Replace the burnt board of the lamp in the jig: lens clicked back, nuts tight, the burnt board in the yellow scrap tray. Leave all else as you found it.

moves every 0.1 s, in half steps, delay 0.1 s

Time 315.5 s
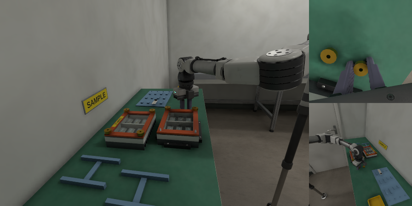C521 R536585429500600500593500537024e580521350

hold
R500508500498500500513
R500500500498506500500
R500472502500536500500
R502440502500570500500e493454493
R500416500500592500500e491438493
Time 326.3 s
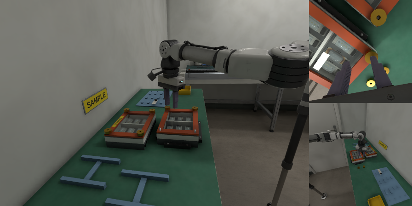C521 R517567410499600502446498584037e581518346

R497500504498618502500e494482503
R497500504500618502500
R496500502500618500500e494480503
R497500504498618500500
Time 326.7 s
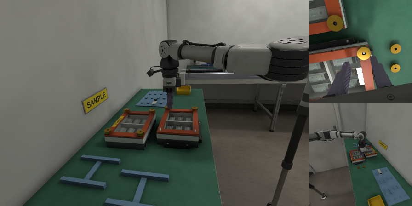C521 R516567410499600502527499596037e580514346

R495500505498618502500
R497500504500618502500e496488502
R496500502500618502500
R496498502500618502500
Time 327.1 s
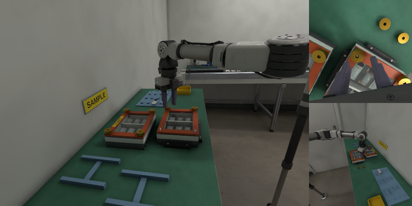C521 R515567411500600502590499544037e579512347

R497500504500618502500e497492504
R497502504498618502500
R497500504498618502500e497488504
R497500504500618502500
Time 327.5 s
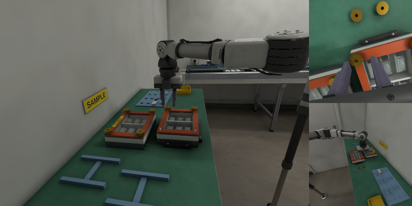C521 R514567412500600502593501462037e579510348

R495500505500618502500e495488505
R497502504500618502500
R497500504498616502500e497490504
R497498504500584502500
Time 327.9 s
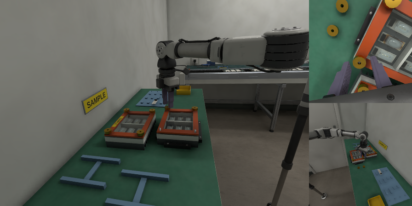C521 R513568413500600502533502406037e578508349

R498500502500540500500
R500500500500510500500
hold
hold
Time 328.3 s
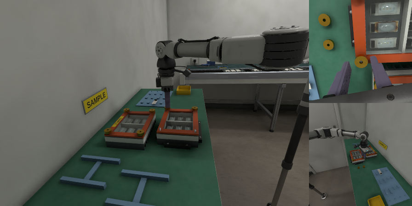C521 R513567414500600502495502400037e578508349

R500506498498498500500
R498514498
R498520498498498500500
R498518498498498500500
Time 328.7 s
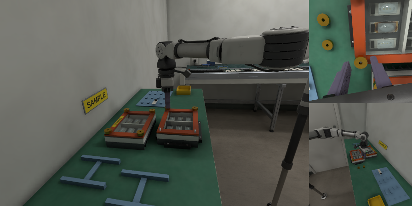C521 R513569413499600501496501400037e577508349

R500512500
hold
hold
R500500500500500500463
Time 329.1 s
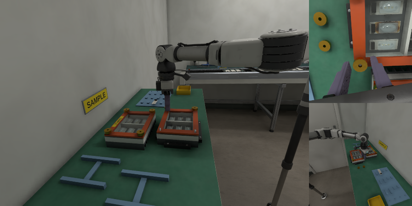C521 R513571413499600500497500400037e577509350

hold
hold
hold
hold
hold
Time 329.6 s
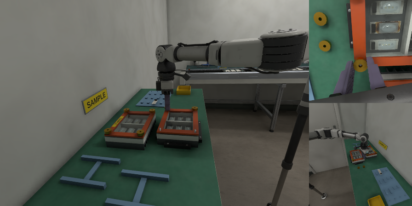C521 R513571413499600500497500400024e577509350

hold
R500500500500494500500
R500500500500484500500
R500500500500470500500
R500500500500458500500e500498500
R500500500500446500500
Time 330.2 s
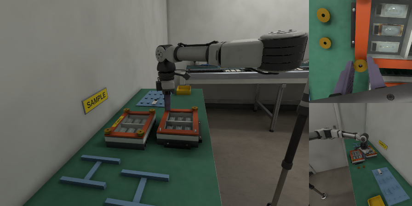C521 R513571413499600500509500400025e577510350

R500500500500434500500
R500500500500416500500e500502500
R500500500500396500500
R500500498500384500500
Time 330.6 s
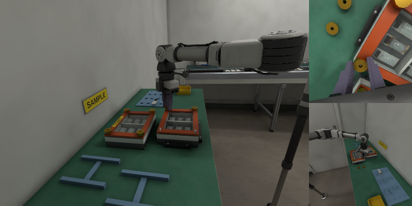C521 R513571413499600500557500417025e577510350

R500500498500382500500e502506500
R500500498500382500500
R500500500500380500500
R500500502500382500500e504514499
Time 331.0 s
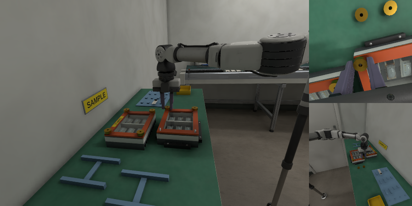C521 R513571413500600500599500486025e577511350

R500500500500380502500
R500500500500380502500e502510500
R500500500502382500500
R500500500502380500500e500510502
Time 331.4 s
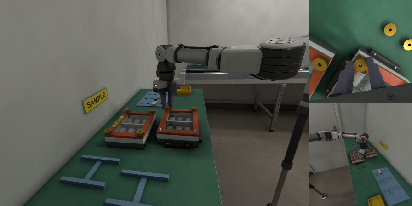C521 R513571413499600500584501555025e578514350

R500500500500382500500
R500500500500382500500
R500500500500380500500e502516504
R500500500500382500500
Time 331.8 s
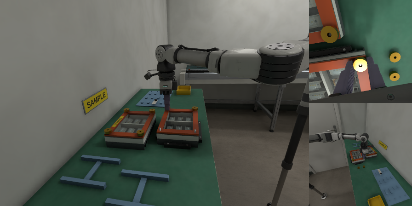C521 R513571413500600500506500600025e578517351

R500500500500380500500e504516501
R500500500500382502500
R500500500500382502500e504518501
R500502500502380500500
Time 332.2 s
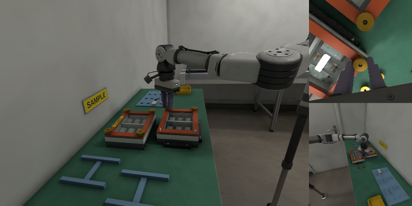C521 R513571413499600500430500572025e578521352

R500502500502384500500e502516504
R500502500500414500500
R502500500500458500500
hold
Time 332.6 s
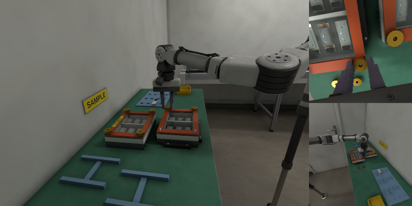C521 R513571413500600500401500513024e579524353

hold
R502500498500498500513
hold
hold
R500500500
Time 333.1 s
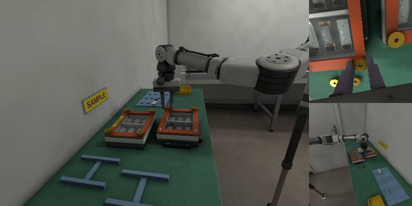C521 R513571413500600500401500511028e579524353

R500500500500502500500
R500492502500534500500
R500480500500578500500e494474497
R502472500500606500500e495466493
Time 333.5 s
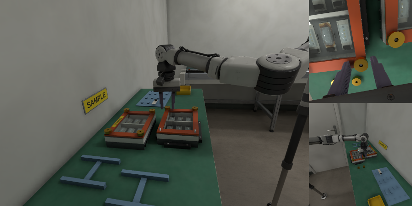C521 R513571413500600500402500519037e579524353

R504472499500614500500e497466490
R510478499500616500500e499474490
R514482496498618500500e500476488
R518486496498618500500e504482485
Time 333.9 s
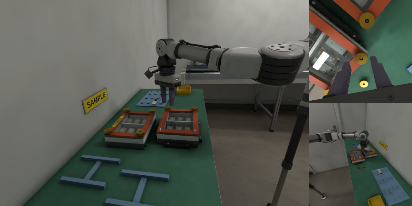C521 R514565413499600500444499583037e578517351

R520488495500616498500e508486483
R523492493500616498500e510488481
R527496492500616500500e511490478
R529498492500616500500e513490476
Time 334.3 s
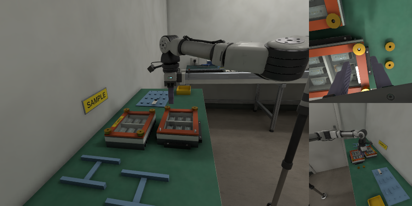C521 R518563412500600500524500597037e580514347

R529500494500616500500e511486478
R529502492498616498500
R531500492498616498500
R531500492500616500500e515494478
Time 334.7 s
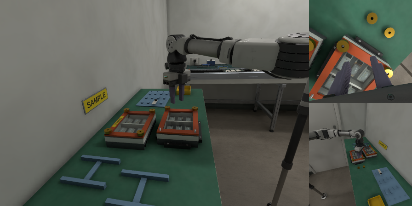C521 R524563411500600500588500548037e582512342

R531500492500616500500e515492478
R531500492500616498500e514488480
R531502494500616498500e514488480
R531502494500616500500e516494480
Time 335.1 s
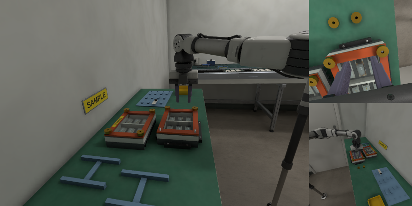C521 R531562409500600500594500467037e586510338

R531500492500616500500e516492480
R529502492500618498500e514494484
R529506492500616498500e514494484
R528516494500606500500e514498484
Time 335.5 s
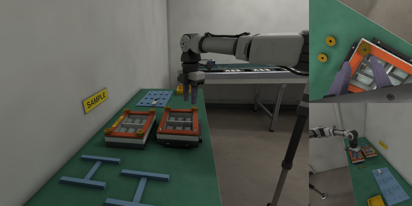C521 R537563408500600500539500408037e589509334

R525530493500590500500
R516524496500558498500
R506512499500524500500
hold
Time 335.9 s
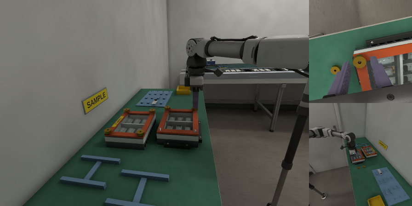C521 R542567407500600500477500403037e591510331

R500500500500500500500
hold
hold
R498506500
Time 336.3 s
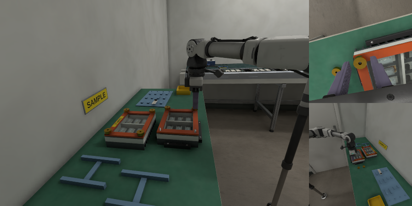C521 R542567407500600500475500403037e591510331

R496512502500500498500
R498516502
R498516502
R500510500
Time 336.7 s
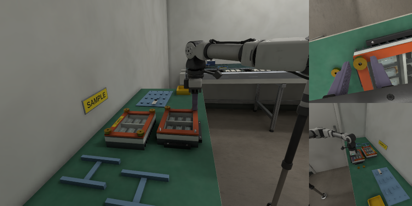C521 R542569407501600500475500403037e591511332

R500504500
hold
R500500500500500500463
hold
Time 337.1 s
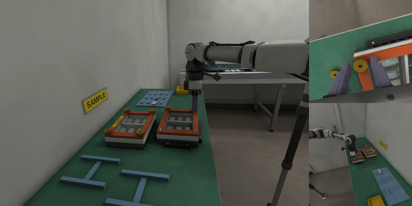C521 R542571407500600500475500403037e591512332

hold
hold
hold
R500500498500494500500
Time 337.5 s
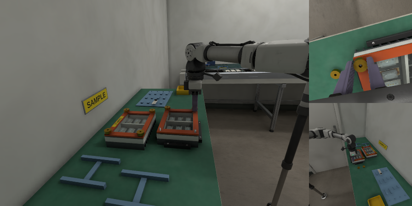C521 R542571407500600500475500403024e591512332

R500500500500484500500
R500500500500472500500
R500500500500462500500
R500500498500448500500
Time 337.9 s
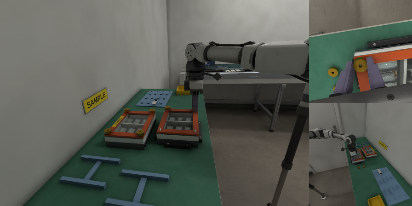C521 R542571407501600500488500401024e591512332

R500500498498436500500e500504502
R500500498498418500500
R500500498498398502500e500508502
R500500498498388500500
